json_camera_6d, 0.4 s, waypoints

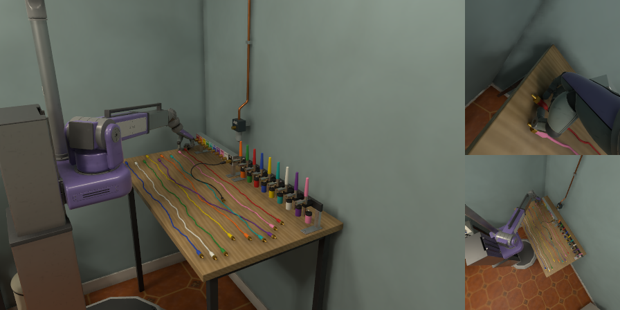R -265 -21 2092, -6 98 17, 87 -3 50, 6, tips 17 30 104, 18 64 104, 6 36 86, -9 31 79, -18 32 70. Base. Camera 742, 0 -93 -36
{"arm": {"position": [-0.265, -0.021, 2.092], "rotation": [-0.497, -0.173, 0.851, 0.866, -0.031, 0.499], "gripper": 0.006, "thumb": [0.017, 0.030, 0.104], "index": [0.018, 0.064, 0.104], "middle": [0.006, 0.036, 0.086], "ring": [-0.009, 0.031, 0.079], "little": [-0.018, 0.032, 0.070]}, "base": [0.000, 0.000, 0.000]}

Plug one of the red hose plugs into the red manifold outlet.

{"arm": {"position": [-0.267, -0.017, 2.095], "rotation": [-0.498, -0.171, 0.850, 0.865, -0.032, 0.500], "gripper": 0.001, "thumb": [0.018, 0.036, 0.104], "index": [0.019, 0.058, 0.104], "middle": [0.006, 0.036, 0.086], "ring": [-0.009, 0.032, 0.077], "little": [-0.018, 0.033, 0.070]}, "base": [0.000, 0.000, 0.000]}
